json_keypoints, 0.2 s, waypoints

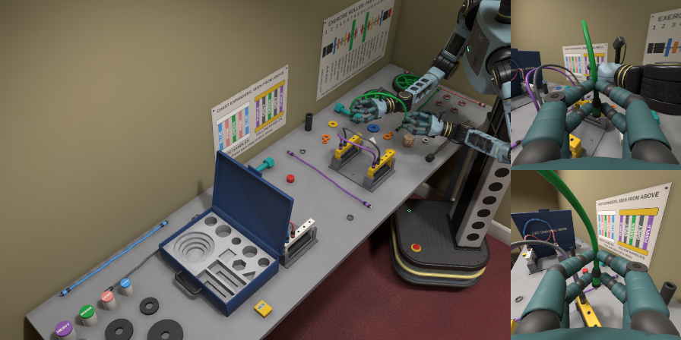R 529 64 231, 93 36 -5, 36 -93 -6, 1, tips 18 -8 132, 19 9 132, -19 12 130, -19 -11 130. L 323 95 230, 98 -17 9, -17 -98 -2, 0, tips 19 7 131, 19 -9 132, -19 -11 130, -19 13 131. Base. Camera 774 1722 1447, 7 -73 -68, -100 -9 0
{"right": {"points": [417.4, 20.8, 237.2, 525.5, 73.7, 232.0, 533.0, 54.2, 230.8], "thumb": [18.4, -8.1, 131.8], "index": [18.6, 9.0, 131.7], "middle": [-18.6, 12.4, 130.5], "ring": [-18.6, -11.4, 130.3]}, "left": {"points": [205.5, 115.9, 219.3, 321.5, 85.4, 230.1, 324.9, 105.1, 230.5], "thumb": [18.8, 6.9, 131.0], "index": [18.6, -9.2, 131.9], "middle": [-18.6, -10.6, 130.5], "ring": [-18.6, 13.2, 130.6]}, "base": [0.0, 0.0, 0.000]}

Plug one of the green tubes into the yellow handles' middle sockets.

{"right": {"points": [417.4, 29.9, 212.7, 524.4, 85.0, 208.1, 532.0, 66.5, 207.5], "thumb": [18.4, 20.6, 112.5], "index": [18.6, -29.8, 101.3], "middle": [-18.6, -24.4, 104.7], "ring": [-18.6, 24.9, 104.5]}, "left": {"points": [243.8, 148.0, 202.9, 363.2, 132.7, 208.1, 364.0, 152.7, 208.6], "thumb": [18.7, -20.1, 113.2], "index": [18.6, 30.7, 101.3], "middle": [-18.6, 25.9, 104.7], "ring": [-18.6, -24.2, 104.9]}}
